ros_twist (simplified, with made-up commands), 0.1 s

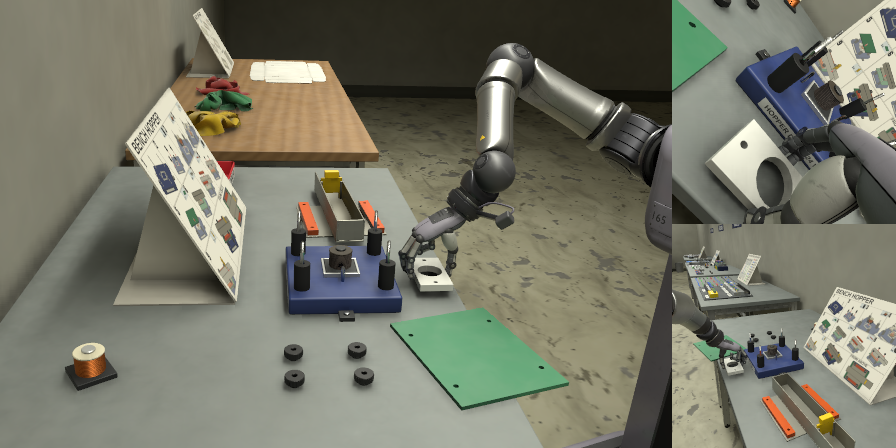R 523 -126 24, 0 0 -100, 96 -29 0, 52, tips 12 7 104, 20 71 105, 5 71 105, -8 36 47. Base. Camera 1077 740 522, -37 -85 -38, -92 38 4

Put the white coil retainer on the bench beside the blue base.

twist: {linear: {x: -0.001, y: -0.001, z: -0.016}, angular: {x: 0.00, y: 0.00, z: 0.00}}
gripper: {position: 0.036}
thumb: {thumb_x: 0.010, thumb_y: 0.098, thumb_z: -0.026}
index: {index_x: -0.003, index_y: -0.049, index_z: -0.005}
middle: {middle_x: 0.001, middle_y: -0.050, middle_z: -0.010}
ring: {ring_x: 0.000, ring_y: 0.000, ring_z: 0.000}
cmd_vel: {linear: {x: 0.000, y: 0.000}, angular: {z: 0.00}}
